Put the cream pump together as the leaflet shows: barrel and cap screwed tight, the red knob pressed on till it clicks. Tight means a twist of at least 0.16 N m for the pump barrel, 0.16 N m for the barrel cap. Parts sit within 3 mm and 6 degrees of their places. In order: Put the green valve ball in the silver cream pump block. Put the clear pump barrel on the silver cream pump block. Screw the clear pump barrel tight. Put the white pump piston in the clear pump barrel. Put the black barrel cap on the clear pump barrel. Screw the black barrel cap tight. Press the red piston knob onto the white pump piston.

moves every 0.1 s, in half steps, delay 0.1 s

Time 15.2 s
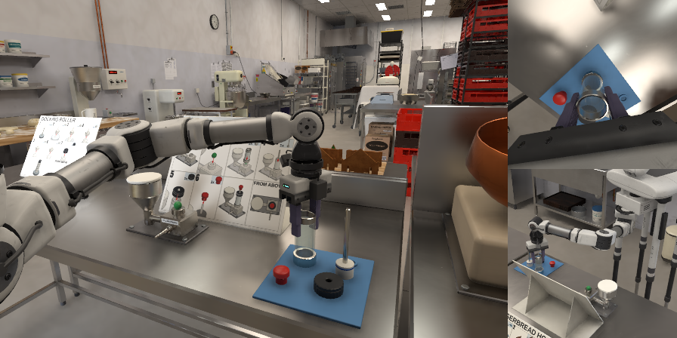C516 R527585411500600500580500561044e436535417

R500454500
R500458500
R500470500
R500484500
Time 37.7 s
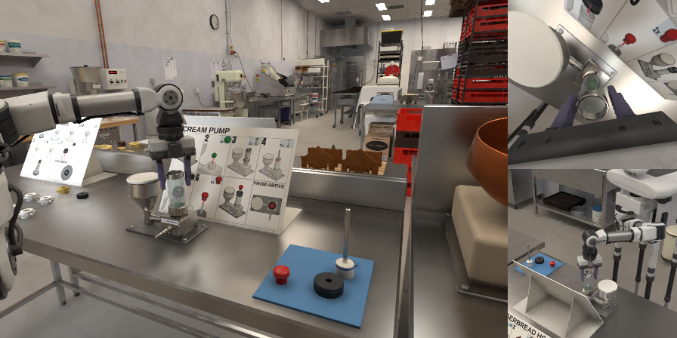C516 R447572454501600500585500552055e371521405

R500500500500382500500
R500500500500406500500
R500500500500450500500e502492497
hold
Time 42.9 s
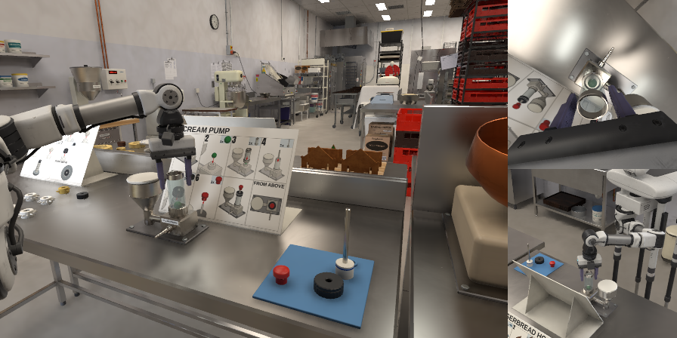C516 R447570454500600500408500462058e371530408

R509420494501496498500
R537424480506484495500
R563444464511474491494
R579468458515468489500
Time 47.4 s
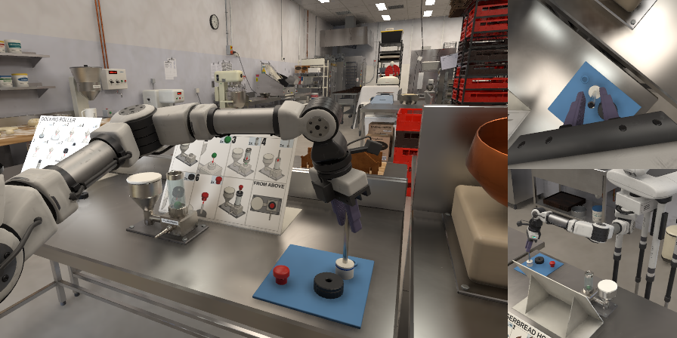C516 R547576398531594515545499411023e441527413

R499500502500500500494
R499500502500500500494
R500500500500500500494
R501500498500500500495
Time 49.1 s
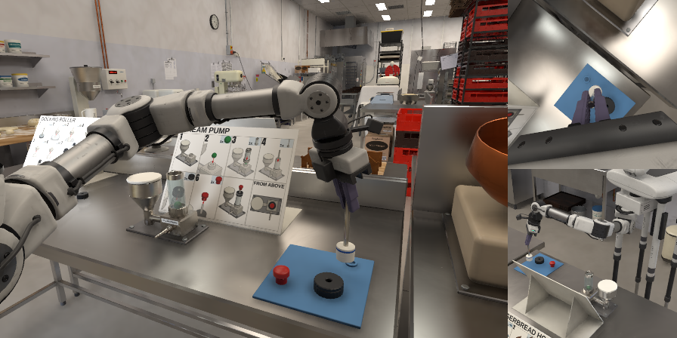C516 R547566398531594515545499411009e441523412

R478470514500496500500e482494504
R457452526500492500500
R438442535499486502500e450492511
R423436546499480502500e444498514
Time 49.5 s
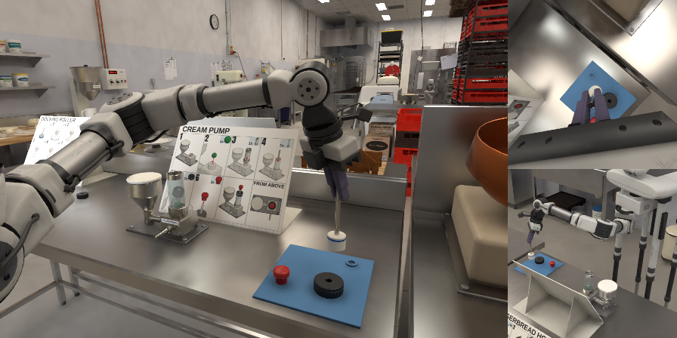C516 R541560402530594516548499412009e437521413

R416436548498478503500
R412438550498478503500
R410436551499476502500
R408440553500474503500
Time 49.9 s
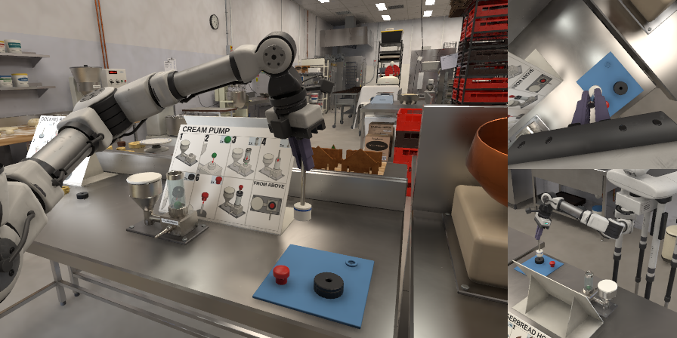C516 R524547411526595519561499421009e425519414

R408444553500474503500
R409448555500474503500
R406452556499474502500
R403456556500472500500e432490488
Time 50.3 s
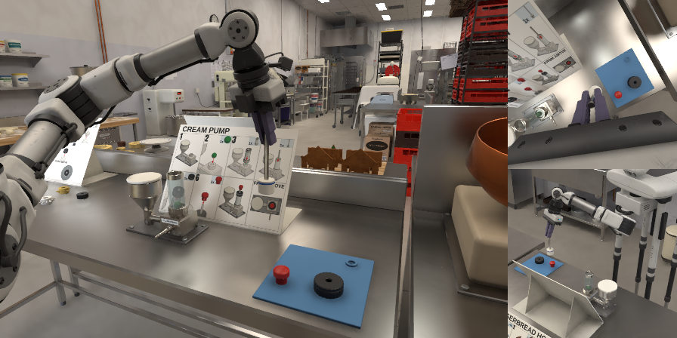C516 R506536422521595523574500433009e410513412

R403462556502474501500
R402468558502474501500
R399472558502474501500
R398480560503474500500
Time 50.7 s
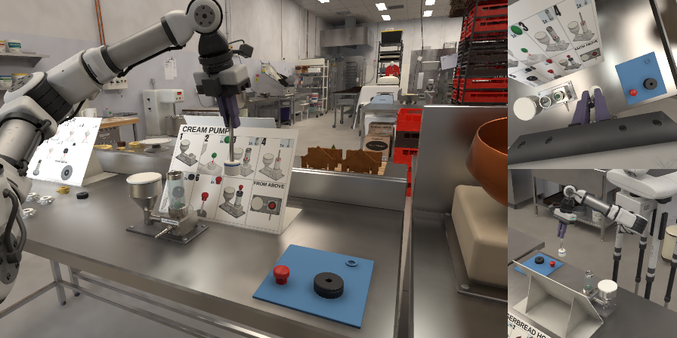C516 R486528434517595527585500448009e396511410

R398486560503476500500
R398496560503476500500
R398502560502478501500e434504475
R403512556502480501500e437508475
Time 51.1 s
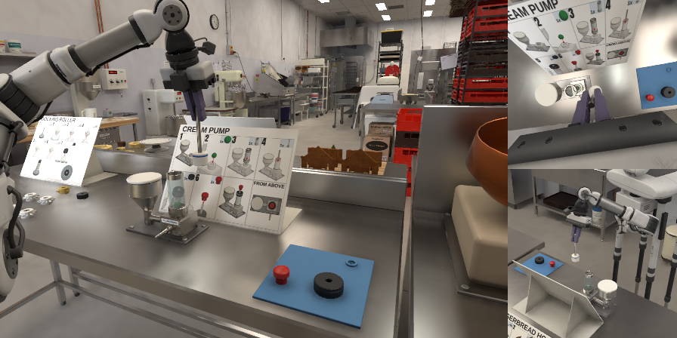C516 R465526446512594531593500463009e382512405

R411518552501482498500
R433522538501488498500
R457520526
R482510512502498501500
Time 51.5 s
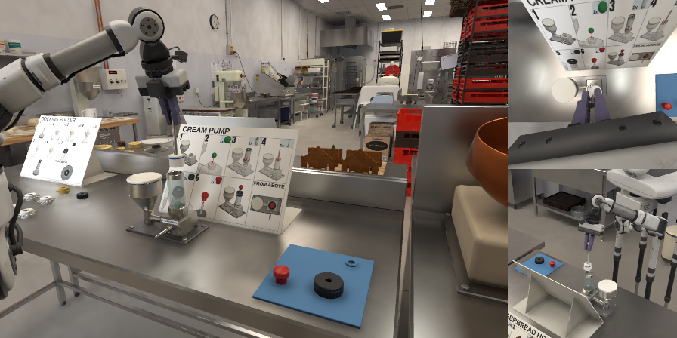C516 R449530455509594533596500473009e370515401

R495504504
hold
hold
hold
R500508500
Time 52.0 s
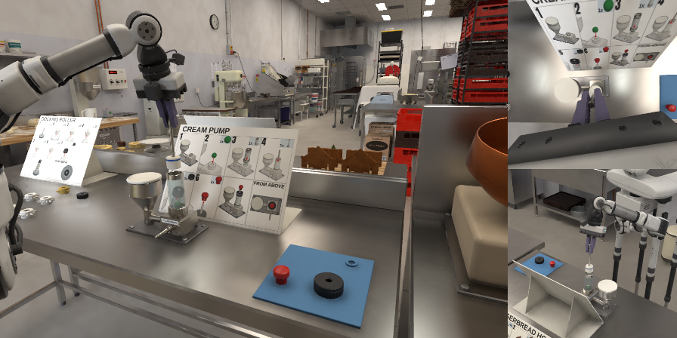C516 R447531456509594534596500474009e369516401

R500516500498500499500
R500522500
R500520500
R500518500
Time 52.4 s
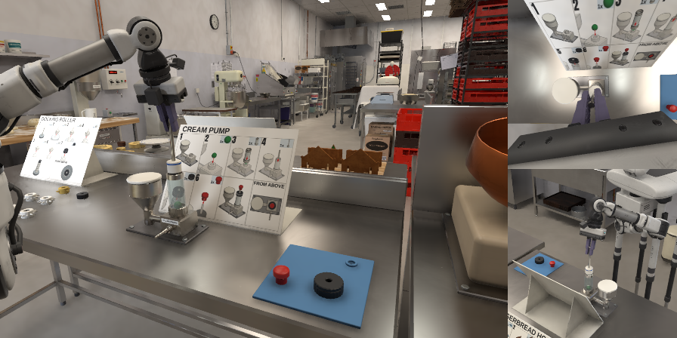C516 R447534456509594533596500474009e368517401

R500516500
hold
hold
hold
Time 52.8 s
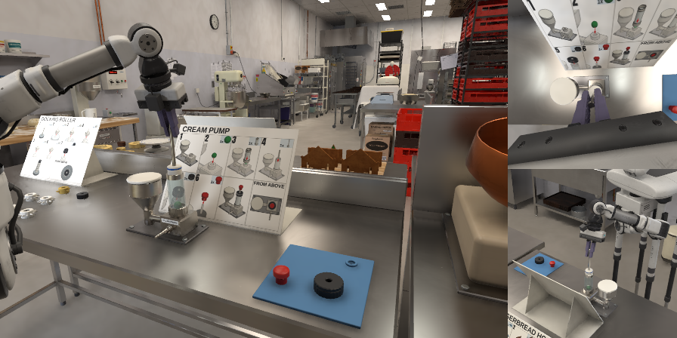C516 R447537456509594533596500474009e367519401

R498516499
R500534500
R500556500
R501568498
R501574498
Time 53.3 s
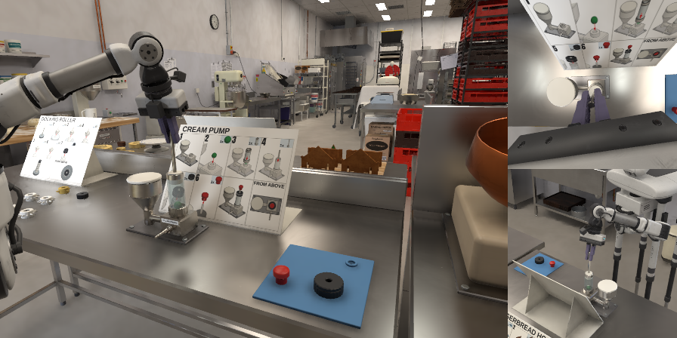C516 R447543456509594533597500474009e366522401

R501570498
R500554500
R500538500500500500519
R500518500
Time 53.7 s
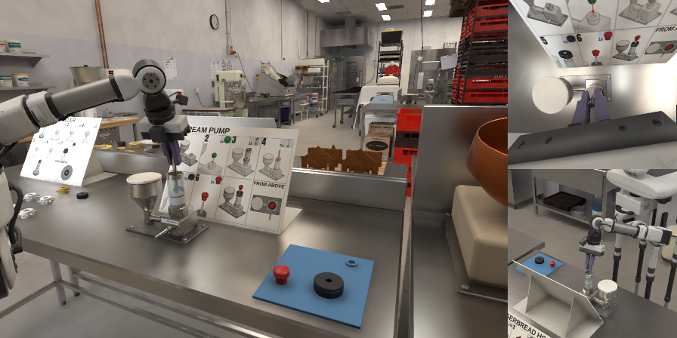C516 R448557456509594533596500474009e362528402

hold
hold
hold
hold
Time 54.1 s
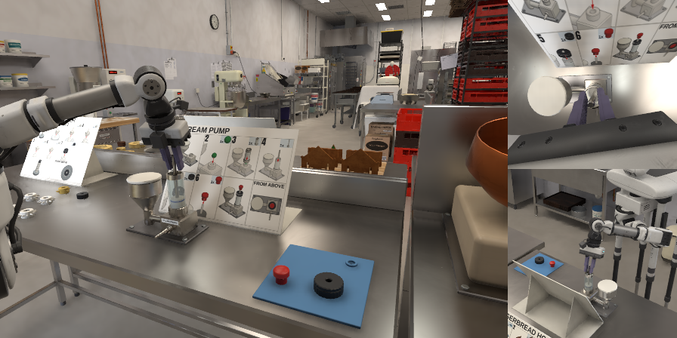C516 R448559456509594533597500474026e362530402

hold
hold
R500484497
R500464493
R502438484
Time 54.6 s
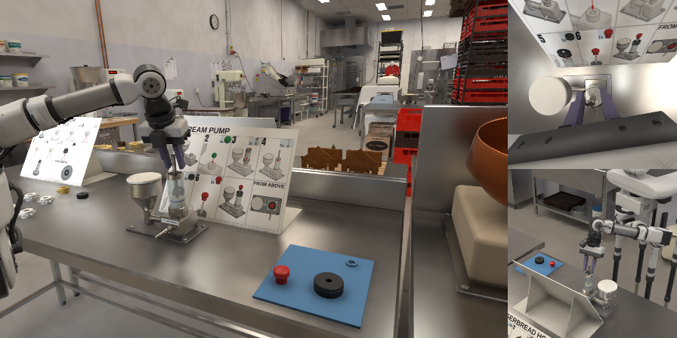C516 R448557456509594533597500474028e362529402

R510426475498498499540
R537442455495492497540
R567472434492486494540e546468515
R586500424490482493540e553480523
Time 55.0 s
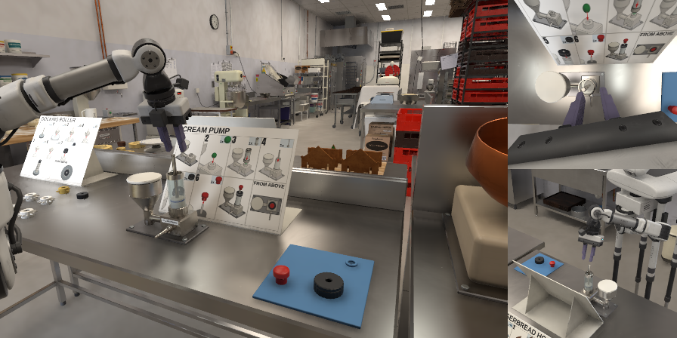C516 R454545447510595531598497479038e368521402

R591516425490480490535e553488526
R591526427490480486500
R590532429492480484500
R590538432492478484500
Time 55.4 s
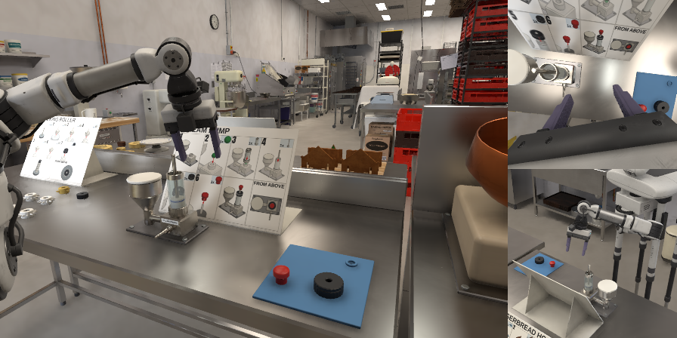C516 R471549434513595527599489491073e376519406

R590540432491478481500
R591542435490478483500
R588544435489478485500
R588546435489478487500e578528531
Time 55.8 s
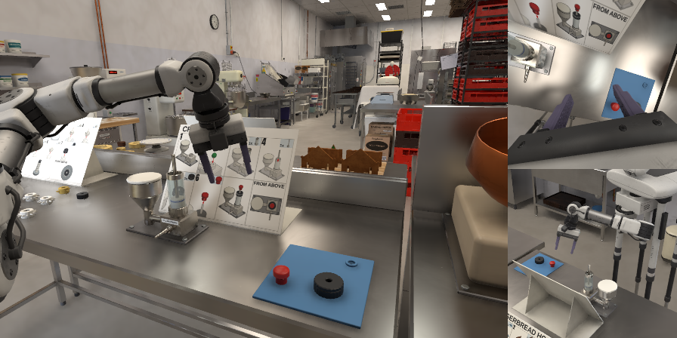C516 R489557420519595524597478508073e386518410

R588548435488476489500e588546536
R587552437486476495500
R584554437484476501500
R580554437483478507500
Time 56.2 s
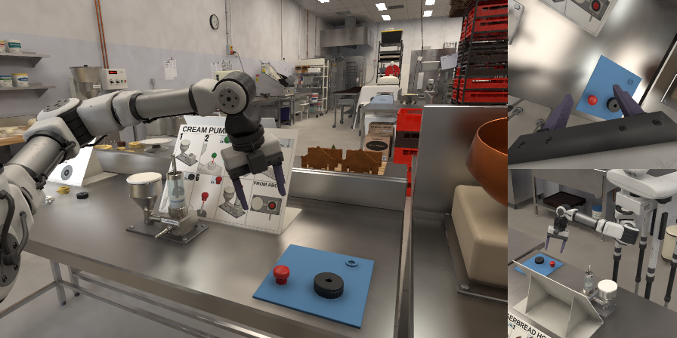C516 R507567408521596519593475526073e404524416

R580556437482478512500
R579558438481478516500
R576562439480478518500
R570562444484480516500e608536484
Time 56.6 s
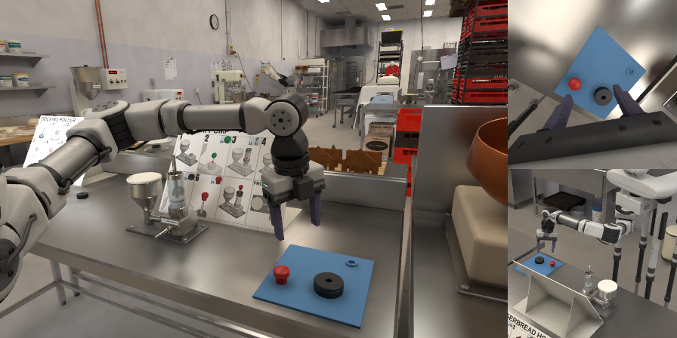C516 R523579395509599508589488543073e427525416

R562562451486482512500
R544552465491488509500
R527540480
R510520493
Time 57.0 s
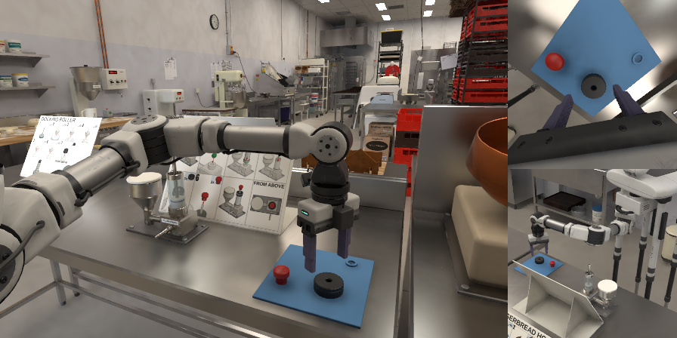C516 R534591386500600500585500553073e447533413

R502508497500500500500
hold
R500500500
hold
R500506500
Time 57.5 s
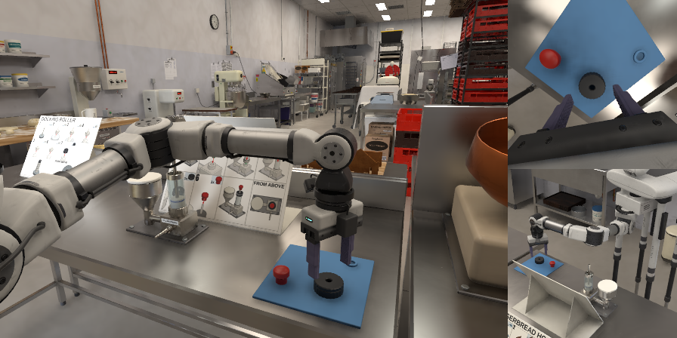C516 R535592385500600500585500553073e448534412

R500516500
R499530502
R499544502
R499548502
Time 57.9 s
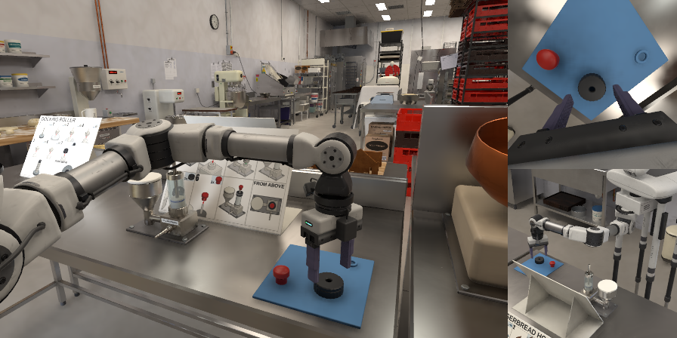C516 R535596385500600500585500553073e448536413

R500538500
R500524500
hold
hold
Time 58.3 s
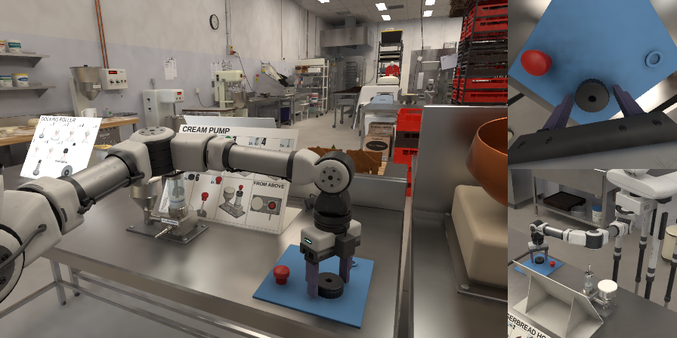C516 R534603386500600500585500553073e448539413

hold
R500500500500500500494
hold
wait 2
R500500500500500500494
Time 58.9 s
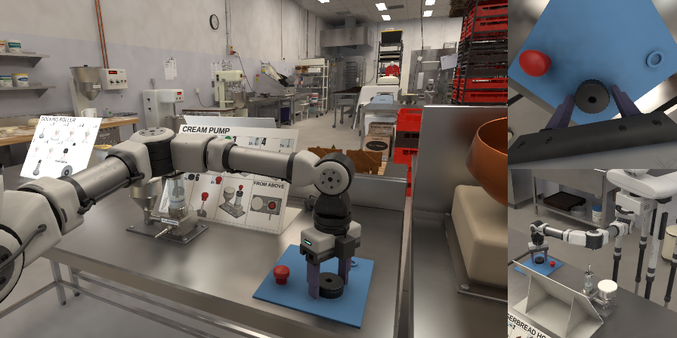C516 R534603386500600500585500553067e448539413

hold
R500500500500500500494
hold
R500500500501500498494
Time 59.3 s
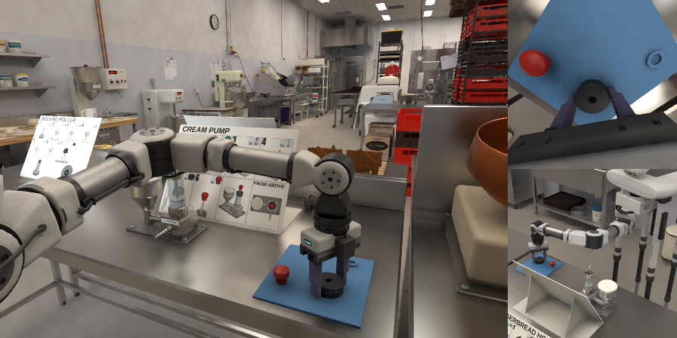C516 R534603386500600500585500553056e448539413

hold
R500500500500500500494
hold
R500494500
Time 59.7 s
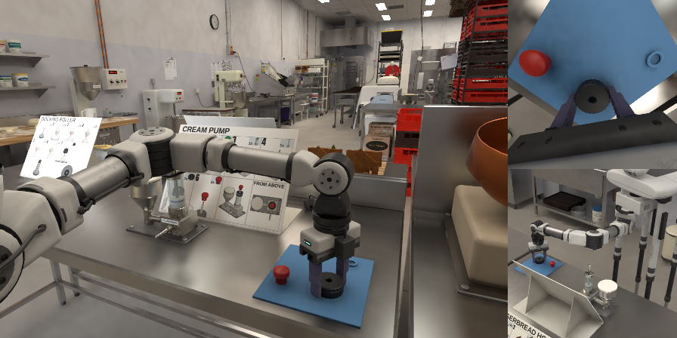C516 R534603386500600501585499553056e448539414

R500486500
R500472500
R500460500
R500456500
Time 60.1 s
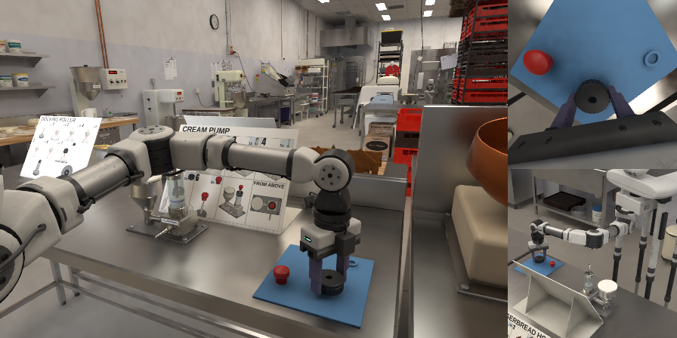C516 R534601385500600500585500553056e448537413

R500466500
R500478500
hold
hold
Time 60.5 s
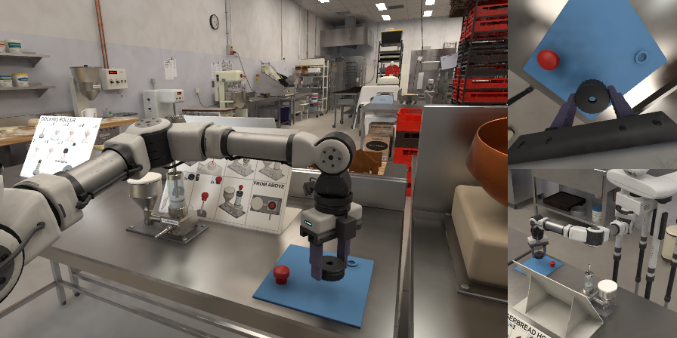C516 R535594385500600500585500553056e448534413

hold
R494488505
R483470513500498500500
R467450526500492500500
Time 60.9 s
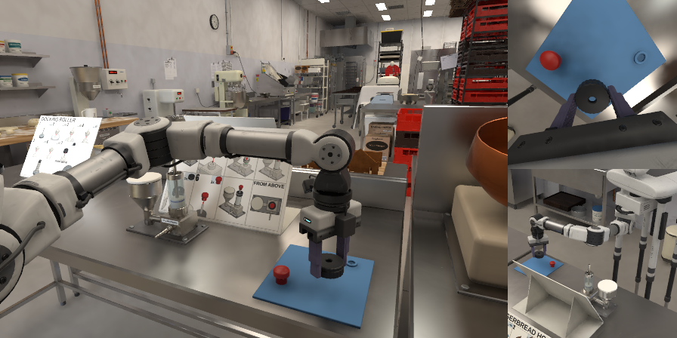C516 R534592386500600500585500553056e447533413

R454438536498486499500
R443430545500482500500
R437428551500480500500e431470510
R433428553499480502500
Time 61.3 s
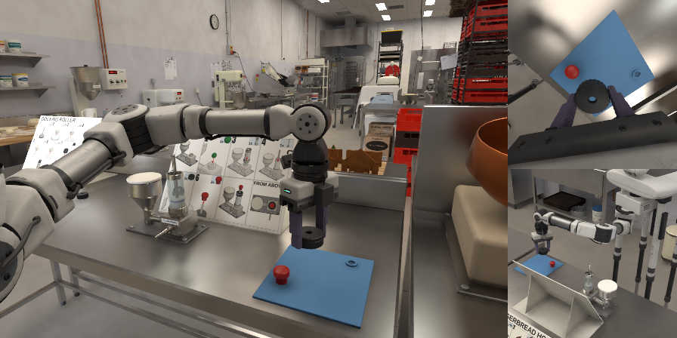C516 R524579394501600500579499561056e437527415

R432430554499478502500
R432432554499476502500
R430434553500476500500
R429438555500476500500
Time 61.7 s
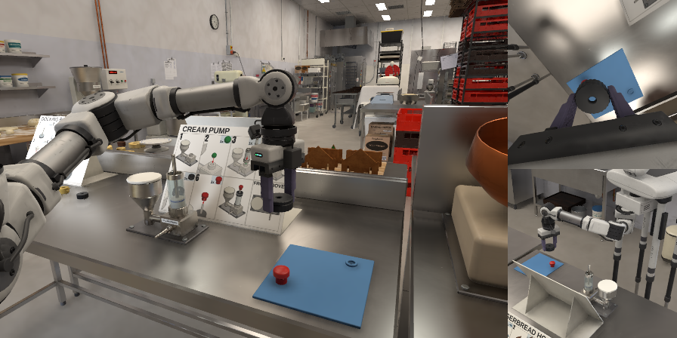C516 R510565405501600500568500573056e422521415

R427440558502476501500
R425442560499476502500e435482491
R424446561499476502500e438486490
R423452563499476502500e439488489
